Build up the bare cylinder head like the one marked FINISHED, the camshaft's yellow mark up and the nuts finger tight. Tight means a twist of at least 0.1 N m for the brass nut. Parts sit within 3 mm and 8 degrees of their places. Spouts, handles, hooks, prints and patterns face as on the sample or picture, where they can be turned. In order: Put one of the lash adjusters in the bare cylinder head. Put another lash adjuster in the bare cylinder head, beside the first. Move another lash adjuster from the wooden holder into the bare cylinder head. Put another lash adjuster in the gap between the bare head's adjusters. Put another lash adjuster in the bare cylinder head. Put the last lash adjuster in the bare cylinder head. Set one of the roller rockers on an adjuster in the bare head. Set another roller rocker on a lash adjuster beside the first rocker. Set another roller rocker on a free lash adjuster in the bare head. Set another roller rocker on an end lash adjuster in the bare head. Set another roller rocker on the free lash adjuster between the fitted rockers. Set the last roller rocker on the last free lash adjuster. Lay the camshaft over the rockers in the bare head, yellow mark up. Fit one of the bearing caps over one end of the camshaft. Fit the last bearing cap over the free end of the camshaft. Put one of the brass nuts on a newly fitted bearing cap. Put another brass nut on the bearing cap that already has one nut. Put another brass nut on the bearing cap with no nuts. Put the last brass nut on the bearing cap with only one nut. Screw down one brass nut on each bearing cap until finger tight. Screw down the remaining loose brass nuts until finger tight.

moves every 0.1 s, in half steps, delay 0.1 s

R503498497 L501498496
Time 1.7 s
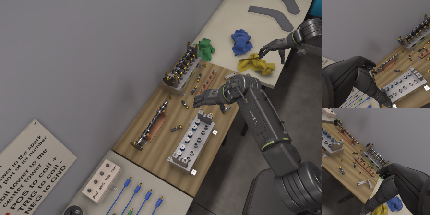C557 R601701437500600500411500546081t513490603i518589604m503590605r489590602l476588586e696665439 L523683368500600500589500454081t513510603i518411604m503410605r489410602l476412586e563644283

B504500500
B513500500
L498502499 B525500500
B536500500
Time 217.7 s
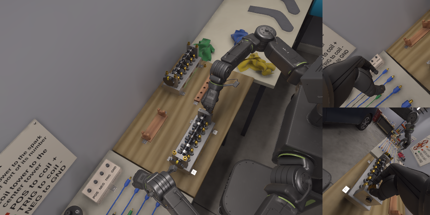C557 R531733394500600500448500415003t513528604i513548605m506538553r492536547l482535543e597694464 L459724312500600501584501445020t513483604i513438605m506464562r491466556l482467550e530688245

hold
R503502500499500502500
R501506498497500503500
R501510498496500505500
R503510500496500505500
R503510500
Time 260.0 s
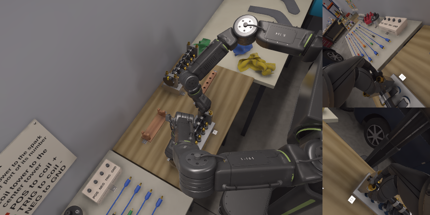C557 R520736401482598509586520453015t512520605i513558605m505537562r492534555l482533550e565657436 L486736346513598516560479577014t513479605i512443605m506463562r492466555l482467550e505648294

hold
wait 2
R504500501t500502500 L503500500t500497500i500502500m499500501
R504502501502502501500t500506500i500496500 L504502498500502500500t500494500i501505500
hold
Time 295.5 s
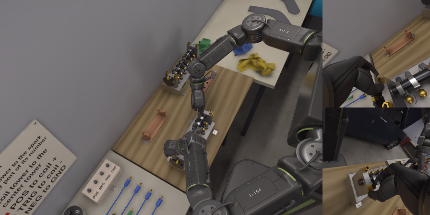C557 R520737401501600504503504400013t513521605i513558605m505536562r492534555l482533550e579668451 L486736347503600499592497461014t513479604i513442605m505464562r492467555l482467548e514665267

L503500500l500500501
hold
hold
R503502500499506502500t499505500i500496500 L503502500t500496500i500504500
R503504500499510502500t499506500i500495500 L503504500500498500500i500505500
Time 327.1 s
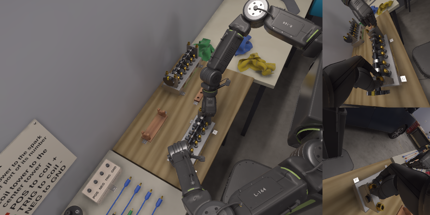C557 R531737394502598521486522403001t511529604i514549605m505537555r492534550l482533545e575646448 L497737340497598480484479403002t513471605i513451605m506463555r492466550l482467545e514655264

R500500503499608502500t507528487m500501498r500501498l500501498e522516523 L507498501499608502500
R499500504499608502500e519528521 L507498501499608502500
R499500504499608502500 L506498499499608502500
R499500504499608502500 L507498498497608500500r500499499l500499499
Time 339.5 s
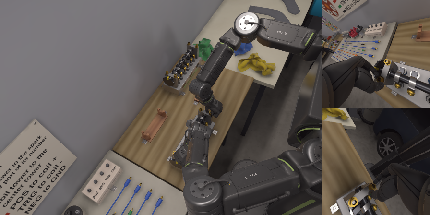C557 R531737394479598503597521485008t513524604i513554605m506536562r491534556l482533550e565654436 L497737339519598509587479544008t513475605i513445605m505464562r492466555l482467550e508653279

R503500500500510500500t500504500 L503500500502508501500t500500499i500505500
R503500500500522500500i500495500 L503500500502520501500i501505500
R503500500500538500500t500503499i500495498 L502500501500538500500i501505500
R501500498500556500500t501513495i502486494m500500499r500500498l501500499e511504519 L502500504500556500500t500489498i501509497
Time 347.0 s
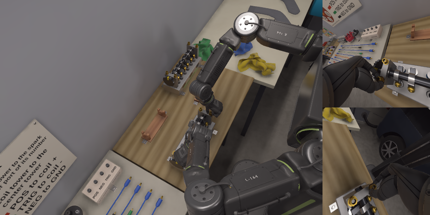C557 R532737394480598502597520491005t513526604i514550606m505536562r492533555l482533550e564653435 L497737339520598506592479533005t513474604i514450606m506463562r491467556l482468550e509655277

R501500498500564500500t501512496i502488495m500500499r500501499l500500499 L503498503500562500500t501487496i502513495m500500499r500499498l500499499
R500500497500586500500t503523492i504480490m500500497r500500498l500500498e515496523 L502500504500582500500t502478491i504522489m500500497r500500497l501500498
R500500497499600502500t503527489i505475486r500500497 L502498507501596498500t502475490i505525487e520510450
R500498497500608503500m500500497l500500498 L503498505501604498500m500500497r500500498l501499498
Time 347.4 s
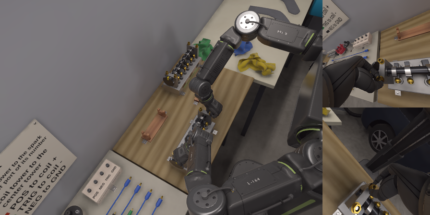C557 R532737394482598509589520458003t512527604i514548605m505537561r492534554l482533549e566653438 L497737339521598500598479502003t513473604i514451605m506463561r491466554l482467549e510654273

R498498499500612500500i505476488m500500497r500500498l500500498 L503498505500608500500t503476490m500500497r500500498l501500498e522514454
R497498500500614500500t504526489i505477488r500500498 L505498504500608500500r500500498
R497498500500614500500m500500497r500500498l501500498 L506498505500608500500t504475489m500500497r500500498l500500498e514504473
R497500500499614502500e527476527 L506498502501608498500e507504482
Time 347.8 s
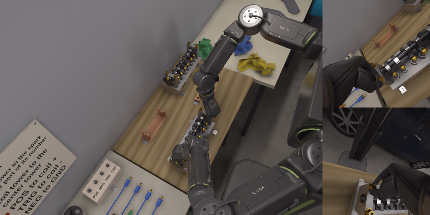C557 R531737394491598519545521413002t511527604i513547605m505537558r492533551l482533547e571650444 L497737340517598487580478444002t512472604i513452605m506463557r492466552l483467546e514655265

R497500503500614503500t505525489m500500497r500500498l500501498e529484528 L507498503501608498500m500500498r500500498l500500498
R497500503502614501500e529492528 L506498502501608498500m500500498r500500498l500499498
R499500504500612500500e525498526 L507498503501608498500
R499500504499612502500m500501498r500501499l500501498e524510525 L506498502501608498500
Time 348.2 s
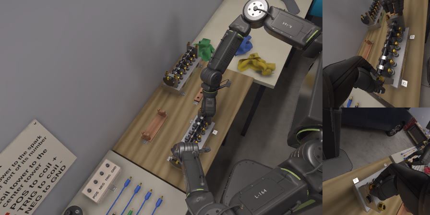C557 R531737393505598521480522404002t512528604i513548605m506537555r492533549l482534545e576647448 L497737340507598479530478407002t513472604i513451605m506463555r492466550l482467544e515655263

R501500506499612502500e527530530 L507498501500610500500m500499498r500499499l500499499
R501500506502614501500 L508498499500610500500
R501500506502614501500r499501499 L508498499501610498500
R501500506502614501500 L508500499500610497500
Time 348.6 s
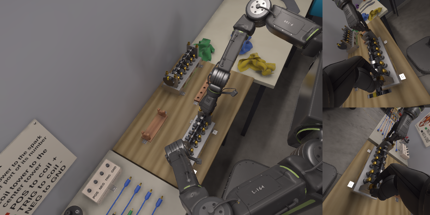C557 R531737394517598513425522437003t512528604i513548605m506538553r492534548l482535543e580650453 L497737340492598480468478408002t514472604i513451605m506462553r492466548l482465543e513655267

R502500507502614501500 L510500498500610497500t501476489r500499499
R502500507502616501500e487542487 L508498496498610499500
R505500507502616501500e475524477 L508498496498608499500e480500553
R506500505502614501500e461502463 L505498497498608499500e480494556
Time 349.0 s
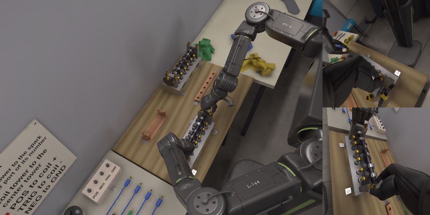C557 R530737394522598500402522498003t512528604i513548605m506538553r491535548l482535543e581658454 L498737340483598488418479446003t513472604i513452605m506462553r492465547l482465543e510658273

R506500505503614500500e446474449 L504498495500608500500
R507500503503614500500e439450435 L504498495500610500500e482482560
R507500503503614500500e438438424 L504498495500608500500e484470561
R507500503503614500500e445444425 L504498495500608500500e487464564
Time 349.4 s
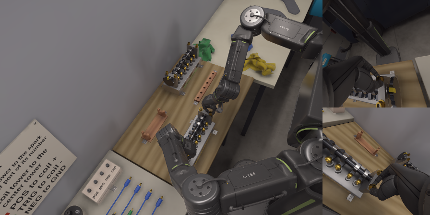C557 R531737394516598486423522560003t512528604i513548605m506538553r491535548l482535543e573655447 L498737340480598501402480506003t513472604i513452605m506462552r492465547l482465543e507656282

R509500502503600500500e458454435 L501498496500594500500
R507498501501564498500e474472456 L501498498499562502500
R504498501501530498500
L503498500
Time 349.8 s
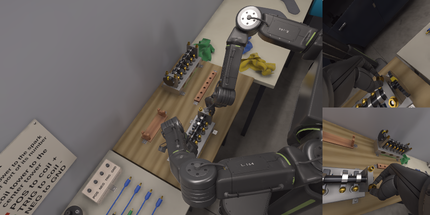C557 R531737395506598480469521593003t512528604i513548605m506538553r491535548l482535543e566647436 L498737340484598512420480557003t513472604i513452605m506462552r492465547l482465543e505651290

L503498500500502500500
hold
hold
Rt504522491i504480490r500501499 L503496500t503479491i504520490r500499500
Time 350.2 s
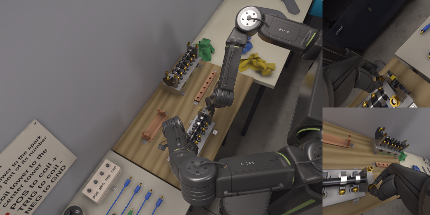C557 R531737395506598480473521594003t512528604i513548605m506538553r491535548l482535543e565646435 L498737339484598512423480560003t513472604i513452605m506462552r492465547l482465543e505651290

R504496501t502509497i502491497 Lt501491497i502509497
R504494501t500499500i500501500r500499500 L503494500t500501500i500499500r500501500
R503494500500494500500t500499500r500499501 L503492500500492500500t500501500r500501500e500490503
R501494498500458500500t499499500i499502500 L504494501499456502500t500502500i499499500e501494496
R500496497500414500500t500498500 L505496504500416503500t500502500i499498500
R500498497500384500500t500496500i500504500m500500501e530498545 L505498504499386502500t500504500i499496500m500500501e507508462
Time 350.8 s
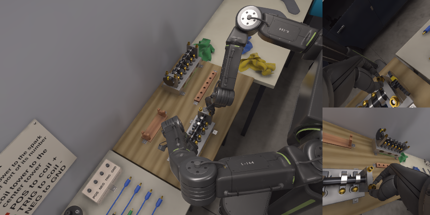C557 R531737395507598481466521592006t512525604i513550605m506538553r491534548l482535543e565645435 L498737339483598511419480554006t513474604i513449605m506462552r492465547l482465543e506650290

R500498497500372500500t500495500i499507500m500501503r500500503l500499501 L503498505500374500500t500505500i500493500m500500502r500502502l501502502
R500500497499368502500t500497500i499507500m500499506l500498504e545512559 L502498507500372500500m500501506r500501505l500501504
R501500496499368502500i500504500m500499503r500501504l500499503e549518563 L501498506502370501500t500502500m500501507e520520434
R501498496499368502500i500501500m500499505r500500504l500499505e549522557 L499498504502370501500m499501506r500500503l500500502
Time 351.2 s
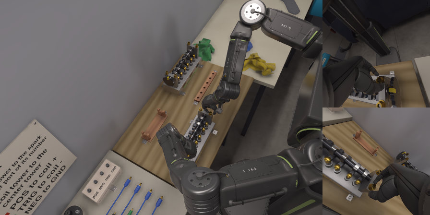C557 R531737394519598490414521547014t512521604i513556605m506538556r492534550l482534544e571644442 L498737340479598496403479489013t512479604i513444605m506462555r492466549l482467544e507651283

R503498497499368502500m500499504r500499504e542514547 L500498503502370501500m499500504r500500502l500500503e526516433
R504498495499368502500l501499503e534516535 L500498503502370501500m500500503r500500502
R504498495497368500500m500500502r500500502l501500501e517504517 L500498503500370500500e523512444
R504498495497372500500m500500501r500500501l501500501e505498504 L497498503502374501500m500500501r500500502l500500501
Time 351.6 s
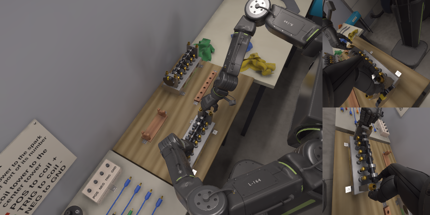C557 R531737394521598507407522472013t512521604i513558605m506536561r492534554l482533549e578647451 L498737340487598482439478424014t512479604i513442605m505463561r492466553l482467548e511653271

R501498498497376500500l500500501e503520505 L499498502502378501500l501501501e518516458
R503498497499376502500 L497498500502378501500
R505498497497370500500 L500498500502374501500
R508498496497366500500 L499498502502370501500
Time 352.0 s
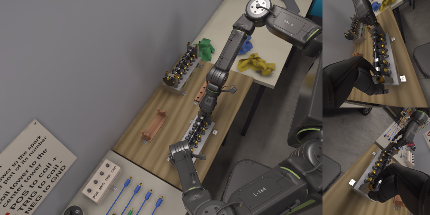C557 R531737394511597519451523416013t512521604i513558605m506536562r492534555l482533550e579650452 L497737340501597477506477403014t512479604i513442605m505463562r492466555l482467550e515655263

R510498498496366499500 L498498499502370501500
R508498499497366500500e468540466 L496498499502370504500
R507498501497366500500e460518457 L497498497502368504500
R506498502497366500500e453500449 L498498499502368504500e477512541
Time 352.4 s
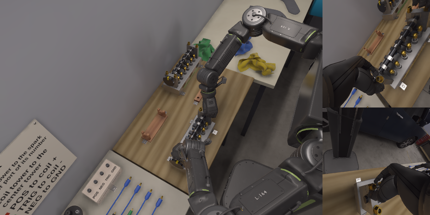C557 R531737394495598521525521406013t512521604i513558605m506536562r492534555l482533550e577659450 L497737340516597484572477434014t512479604i513442605m505463562r492466555l482468550e515658262

R507500503500366500500e448474440 L501498496500368503500e472504554
R506498505500366500500e446460436 L503498497499370502500e464480573
R505498507500370500500e455456435 L504498495499372502500e461460589
R503498505500404500500e468470454 L503496497497404503500e472456573
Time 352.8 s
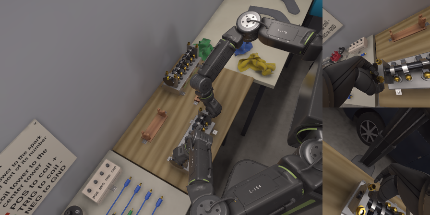C557 R532737394482598510585521452013t512521604i513558605m506536562r492534555l482533550e569657441 L497737340522598501598478504014t512479604i513442605m505463562r492466555l482468550e511659270

R503498503500446500500 L503496497496446502500
L503496500497478500500
R504498501502494501500 L503498500
hold
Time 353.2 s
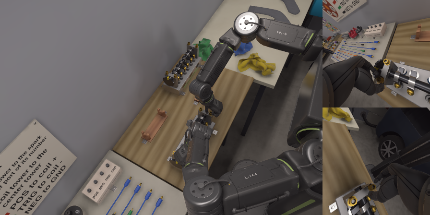C557 R532737394480598501598520491013t512521604i513558605m506536562r492534555l482533550e565653435 L497736339519598509588479544014t512479604i513442605m505463562r492466555l482468550e508653279

hold
R502502501t500504500i500495500 L503502500t500496500i499504500e498496509
R502506501i500494500 L503506500i499505500e498494506
Rt500505500 Lt500496500i500505500e498494506
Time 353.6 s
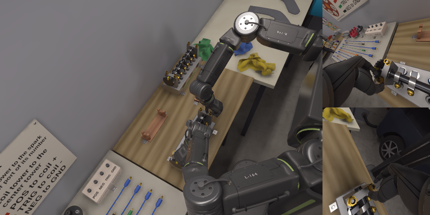C557 R532737394479598502598521492013t512522604i513557606m506536562r492534555l482533550e565652435 L497737339519598509587479544014t512479604i513442605m505463562r492466555l482468550e508653279

Rt501504500i501494500 L503502500500502500500t500496500i501506500
R503500500502510501500t501504500i501494500 L503500500500510500500i501506500
R503500500502520501500t501504500i501494500 L503498500500520500500t500497500i500506500
R501498498500540500500t501504499i501495498 L502498501500538500500t500499500i500502499
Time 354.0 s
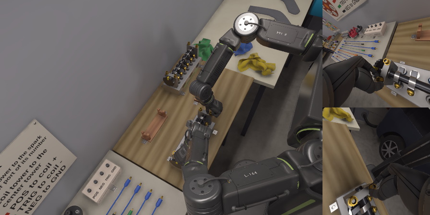C557 R532737394479598502597521491005t512526605i513550606m506536562r492534555l482533550e565653435 L497737339519598509588479543006t513475604i513449606m505463562r492466555l482468550e508652280

R501500498499556502500t501514495i502486494m500500499r500500498l500500499e510502516 L502498501500556500500t501490497i502511496m500500499r500500499e508492478
R501500498499578502500t503523490i504477488m500500497l501500498 L502500504500578500500t502480493i504519491m500500497r500500498l500500498
R500500497499596502500t504526489i505475487r500500497 L503500505501594498500t503474489i505524488e520514444
R500498497500608500500i505475487m500500497l501501498 L503500505501604498500t502475489m500500497r500500497e526532433
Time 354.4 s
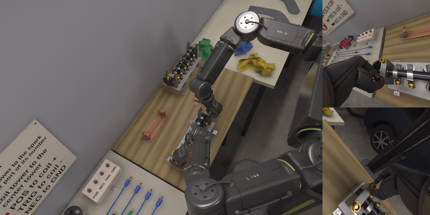C557 R531737394481598509590521462002t512528604i513548605m506536561r492534554l482533549e566653438 L497737339521598502597479515003t513473604i513452605m505463561r492466554l482468549e509651276

R498498499500612500500t504525489m500500497r500500498l501500498e528488535 L505498504503610500500t502475489i505524488m500500497l501500498
R497498500499614502500r500500498 L505498504502612501500r500500498e525518450
R497498500499614502500m500500497r500500498l500500498 L506500505502612501500m500500497r500500498l501499498
R499500502499614502500 L506500505500610500500r500500498l500500498e516508474
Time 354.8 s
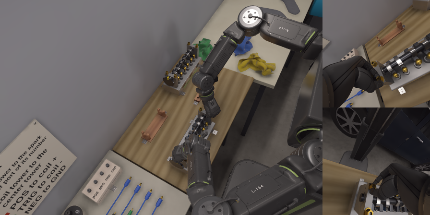C557 R531737394490598519549521415002t512528604i514548605m506536557r492534552l483533547e571651444 L497737340519598490586479454002t513472604i513452605m505463558r492467552l483467547e513655266

R497500503499612502500m500500497r500500498l500500498e525478526 L506500502501610498500e506502487
R497500503500612500500e524480522 L506500502501610498500m500500498r500500498l500500498e501504496
R499500504500612500500e522486520 L506500502501610498500
R499500504500612500500m500501499r500501498l500501499e520496519 L507500501500610500500e490508515
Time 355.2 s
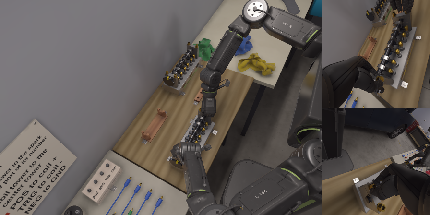C557 R531737394503598521485521404002t512528604i514548605m506536554r492533550l482533545e575647448 L497737340509598481540479411002t513472604i513451605m505463556r492467550l483467545e515656262

R499500504500612503500e522516523 L507500501500612500500m500499498r499499499l500499499
R499500504500614503500 L507500501500612500500
R501500506500614503500 L508500499498612499500
R501500506500614503500 L507500498498612499500
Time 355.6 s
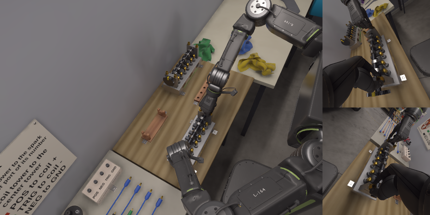C557 R531737394516598514428521434002t512528604i514549605m506537553r492534548l482534544e579648452 L497737340494598480477479405003t514472604i513452605m505462553r492466548l482466543e514657265

R501500506502614501500 L507500498500612497500r500499499l500499500e477510551
R502500504502614501500 L507500498500612497500
R503500505502614501500e478532480 L507500495498612499500e477500556
R503500505502614501500e467512468 L505500497498612499500e478496559
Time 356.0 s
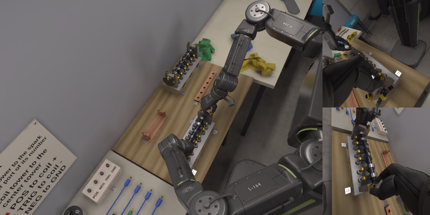C557 R530737394521598501402521493002t512528604i514548605m506537553r492534548l482534544e580656453 L498737340484598488423479439003t514472604i513452605m505462553r492465547l482465543e511659272

R505500504502614501500e451482453 L504500495497612500500
R505500504501614498500e442458438 L504500495500610500500e481480562
R505500504501612498500e441446429 L502500494500610500500e481466565
R506500502501612498500e445450427 L502500494500610500500e487462564
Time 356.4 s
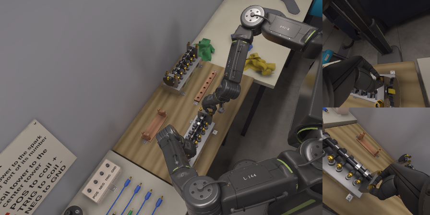C557 R531738395517598488420521556002t512528604i514548605m506537553r492534548l482534544e573655447 L498737340480598500402480500003t513472604i513452605m505462553r492465547l482465543e507657281

R506498502502608501500e456460434 L501500496499606502500e489460561
R504498501502576501500t505526488i505476488r500501499l500501499 L500500497499574502500
R504498501500540500500 L501498498499540502500
hold
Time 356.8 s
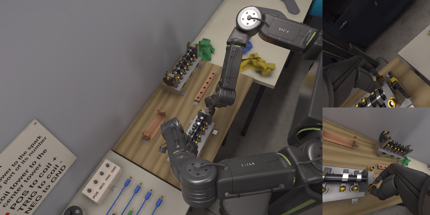C557 R531738395506598481467520592002t512528604i514548605m506537553r492535548l482534543e566648436 L498738339483598512419479555003t513472604i513452605m505462553r492465547l482465543e505651290

hold
R503498500500500500500
hold
hold
R502498501t502514495i502487495 L501498498t500487496i502513495
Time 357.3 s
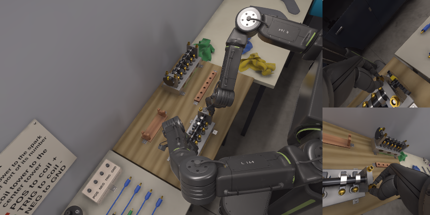C557 R531738395505598481472520594002t512528604i513548605m506537553r492535547l482535543e565648435 L498738339484598512423480560003t513472604i513452605m505462553r492465547l482465543e505650291

R502496501t500499500i500499500 L501496498t500501500i500501500
R502494501i500501500 L501494498i500499500
R503494500500494500500t500499500i500502500 L503494500500492500500t501501500i500498500
R501496498500458500500t501499500i500502500e506482505 L503496503500456500500t501501500e500500490
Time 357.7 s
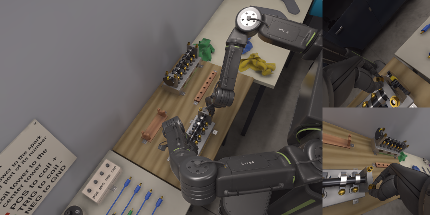C557 R531737395506598480472520594006t512525605i513550606m506537553r492535547l482535543e565647435 L498737339484598512423480560006t513474604i513450606m505462553r492465547l482465543e505650291

R498498499500416500500t500498500i499503500 L505498504500416500500t500502500i500498500
R498498499500384500500t500494500i499507500m500500502r500499503l500500502e530490540 L503498505500386500500t500506500i500493500m500502503r500501503l500500501e505506463
R500498497500372500500t500495500m500499506l500499503 L503498505500374500500t499504500i499493500m500501503l500502504
R501498496500370500500t500497500m499500505r500499506l500498505e543506555 L502498507500370500500t500503500m500501506r500501506l500501503e511516442
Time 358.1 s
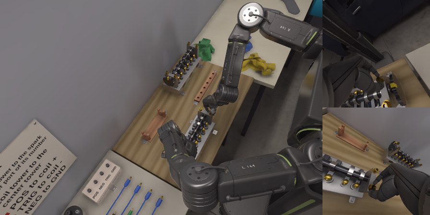C557 R530737394515598486431521570011t512522605i513554605m506537554r492535548l482535544e567645438 L498737339480598503404479517011t513478604i513446605m505463554r492466548l482465544e506651287

R503498497500368500500i500502500m499500502e547512559 L502498507500368500500m500500503
R503498497500368500500t500501500m500500502l500500503e547516556 L501498506500368500500l500500501e524518432
R503498497500368500500m500500502r500500503l501500503e542516547 L500498503502370501500m500500502r500500502l500500501
R504500495499368502500m500501503l500500501e532512534 L499498502502370501500i500501500r500500502e527516435
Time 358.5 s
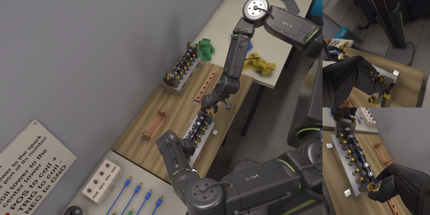C557 R531737394522598501402522501014t512521605i513558606m505537558r492534553l482533548e575646447 L498737340483598487420479444014t513479604i512442605m505463558r492466553l482466547e509653277

R504500495499368502500m500500502l500500501e524520525 L499498502502370501500l500500501
R504498495497370500500m500500502l500500501e513520513 L499498502500368500500m500500502l500500501e522514448
R503498497497370500500 L499498502500368500500l500500501
R504498498497368500500m500500501 L499498502503368500500m500500502l501501502
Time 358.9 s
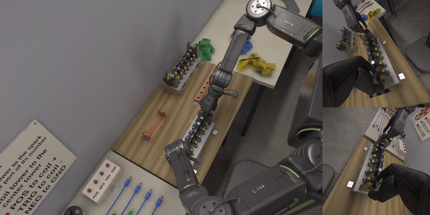C557 R531737394516597516430523432014t512521605i513558606m505537561r492534555l482533550e579648452 L497737340496597478483478404014t513479604i512442606m505464560r492466555l481466548e513654266

R505498497497368500500m500500501 L499498502502370501500m500500502
R508498496497366500500 L497498500502370501500l501500501
R510498498497366500500e475548477 L497496500502368501500l500500501e500514500
R508498499498366499500e465534464 L498496499502368504500
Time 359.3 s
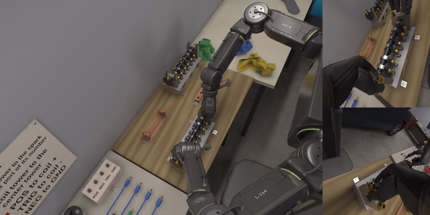C557 R531737394500598522498522402014t512521605i513558606m505537562r492534555l482533550e579656452 L497737340513597481554477419014t513479604i512442606m505464562r492466555l482467549e515656262

R507498501498368499500e458514456 L498496499502368504500
R507500501498368499500e453502449 L498498496500368503500
R506500502500368500500e447472439 L499500494499368502500e473514555
R506498505500368500500e449460436 L503500497499368502500e465488575
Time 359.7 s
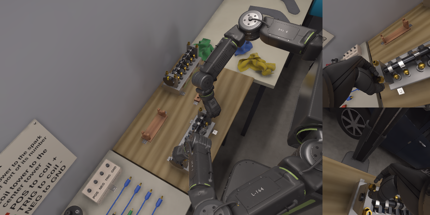C557 R531737394485598515568521430014t512521605i513558606m505537562r492534555l482533550e573659446 L497737340521598496596479481014t513479604i512442606m505464562r492466555l482467550e514659265

R505496507502374501500e458464440 L505498497499376502500e462460588
R503498505501412498500 L505498497499412502500e475462569
R503498505501454498500 L503496497497452500500
R503500503500484500500 L501496498497482500500
